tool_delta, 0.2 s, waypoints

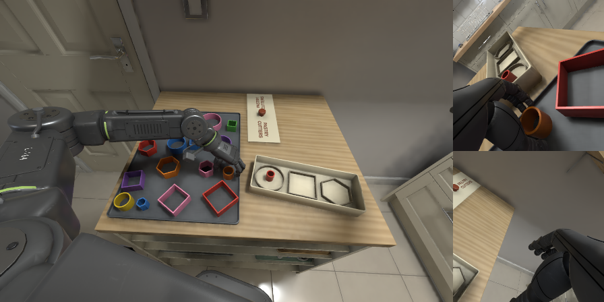R 409 208 223, 0 100 0, 32 0 95, 81, tips 13 -10 103, 18 89 104, 3 90 105, -11 90 102, -24 88 86. L 4 499 324, 0 100 0, -98 0 21, 48, tips 12 -9 105, 20 -70 105, 5 -70 105, -8 -34 55, -18 -33 50. Base. Head 18 51. Camera 529, 0 77 63, 100 0 0

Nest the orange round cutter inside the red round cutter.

R499500500500500500500 L500499500501500500484t500493500i500509500m501509500r500500499l500500500 B500500500 E498499
